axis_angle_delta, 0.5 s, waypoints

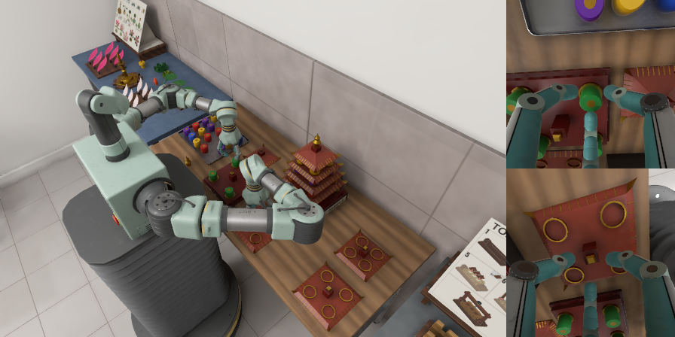R 355 -192 95, 0 0 -100, -70 71 0, 46, tips 0 -31 147, 27 15 147, -27 15 147. L 476 127 84, 0 1 -100, 90 44 0, 38, tips 0 28 146, 23 -13 146, -23 -13 146. Base. Camera -65 -787 1118, 39 56 -73, 78 -63 -6

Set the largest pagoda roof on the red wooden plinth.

right position: -0.1 0.4 -0.7; rotation: 0.02 0.08 -1.00 0.4; gripper: 4.6; thumb: 0.0 0.0 0.0; index: 0.0 0.0 0.0; middle: 0.0 0.0 0.0
left position: 0.6 20.2 -0.2; rotation: 0.03 0.12 -0.99 3.6; gripper: 4.1; thumb: 0.0 0.0 0.0; index: 0.2 -0.2 0.0; middle: -0.2 -0.1 0.0
base: 0.0 0.0 0.0
